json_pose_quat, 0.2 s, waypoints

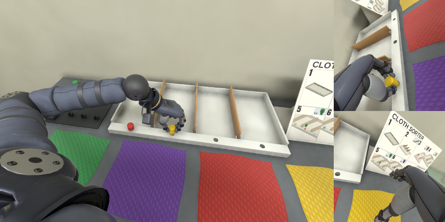R 527 -246 189, 0 0 -100, 100 0 0, 96, tips 15 -12 123, 21 106 124, 4 106 125, -13 107 122, -28 104 102. L 431 215 57, 0 0 -100, -70 72 0, 17, tips 15 -30 124, 25 -61 125, 6 -63 125, -10 -43 56, -22 -42 51. Base. Head 32 46. Camera 119 43 519, 59 37 -72, 53 -85 0
{"right": {"position": [0.527, -0.246, 0.189], "rotation": [0.000, -0.707, -0.707, 0.000], "gripper": 0.096, "thumb": [0.015, -0.012, 0.123], "index": [0.021, 0.106, 0.124], "middle": [0.004, 0.106, 0.125], "ring": [-0.013, 0.107, 0.122], "little": [-0.028, 0.104, 0.102]}, "left": {"position": [0.431, 0.215, 0.057], "rotation": [0.000, 0.376, -0.926, 0.000], "gripper": 0.017, "thumb": [0.015, -0.030, 0.124], "index": [0.025, -0.061, 0.125], "middle": [0.006, -0.063, 0.125], "ring": [-0.010, -0.043, 0.056], "little": [-0.022, -0.042, 0.051]}, "base": [0.000, 0.000, 0.000], "head": [0.557, 0.802]}

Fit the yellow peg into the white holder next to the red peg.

{"left": {"position": [0.431, 0.214, 0.052], "gripper": 0.002, "thumb": [0.016, -0.049, 0.118], "index": [0.023, -0.052, 0.122], "middle": [0.006, -0.053, 0.121]}, "head": [0.555, 0.802]}
